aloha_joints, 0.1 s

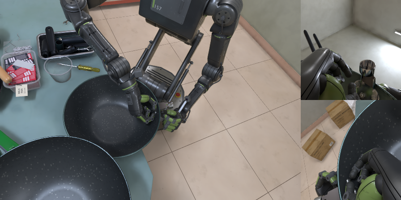R joints 78 14 -97 85 84 -30 83, 463 173 82, -43 74 -52, 89 25 -38, 1, tips 18 35 106, 18 59 108, 6 44 72, -10 41 64, -21 39 58. L joints -3 15 -14 76 13 65 85, 448 194 72, 47 -71 52, -51 -70 -50, 3, tips 18 -33 106, 18 -60 108, 6 -43 73, -10 -40 66, -21 -39 59. Torso joints 275. Camera 849 244 750, -53 -15 -83, -48 86 16
[-0.046, 0.270, -0.239, 1.333, 0.233, 1.132, 1.492, 0.04, 0.018, -0.033, 0.106, 0.018, -0.060, 0.108, 0.006, -0.043, 0.073, -0.010, -0.040, 0.066, -0.021, -0.039, 0.059, 1.366, 0.242, -1.687, 1.479, 1.468, -0.515, 1.453, 0.01, 0.018, 0.035, 0.106, 0.018, 0.059, 0.108, 0.006, 0.044, 0.072, -0.010, 0.041, 0.064, -0.021, 0.039, 0.058, 0.275]

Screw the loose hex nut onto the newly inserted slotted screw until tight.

[-0.046, 0.270, -0.239, 1.332, 0.231, 1.134, 1.489, 0.04, 0.018, -0.033, 0.107, 0.018, -0.061, 0.109, 0.006, -0.044, 0.073, -0.010, -0.040, 0.066, -0.021, -0.039, 0.059, 1.366, 0.242, -1.687, 1.479, 1.467, -0.515, 1.454, 0.01, 0.017, 0.036, 0.106, 0.018, 0.058, 0.108, 0.006, 0.044, 0.072, -0.010, 0.041, 0.065, -0.021, 0.039, 0.058, 0.275]
